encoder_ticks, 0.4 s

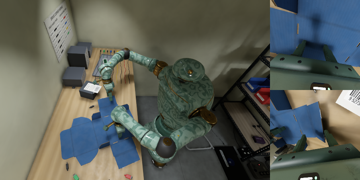R joints 110 55 -90 101 -100 95 17, 530 -221 919, -1 35 -94, 0 -94 -35, 62. L joints 112 15 -100 85 -114 99 38, 550 35 865, 1 0 -100, 0 -100 0, 59. Torso joints 198. Base. Camera 696 426 1714, -34 -60 -73, -91 40 10
3303,2674,1023,3200,911,3128,2241,62,3318,2216,915,3013,754,3178,2486,59,198,0,0,2048

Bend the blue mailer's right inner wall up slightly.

3399,2549,990,3189,843,3236,2318,60,3310,2212,912,3011,752,3172,2489,60,197,0,0,2049
